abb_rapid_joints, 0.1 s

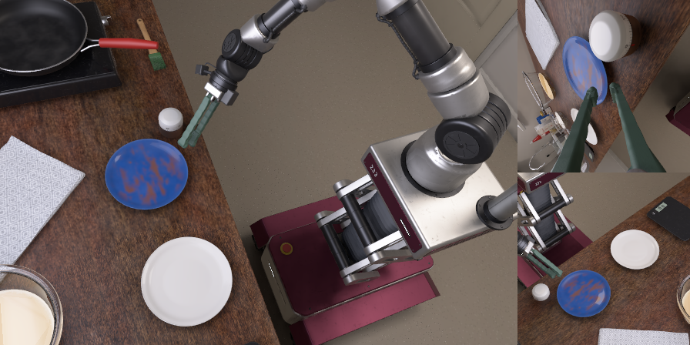R joints 59 52 23 100 55 29 -34, 582 -277 880, 59 34 -73, -64 -36 -68, 24. Torso joints 202. Camera 762 301 1810, -30 -41 -86, -92 35 15
MoveAbsJ [59.3,52.2,23.4,100.2,54.8,29.3,-34.4], vmax, fine, tool0;
g_MoveTo 24.0;
Set_torso [201.9];

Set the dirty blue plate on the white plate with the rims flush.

MoveAbsJ [59.9,53.7,25.7,100.6,59.1,23.6,-35.0], vmax, fine, tool0;
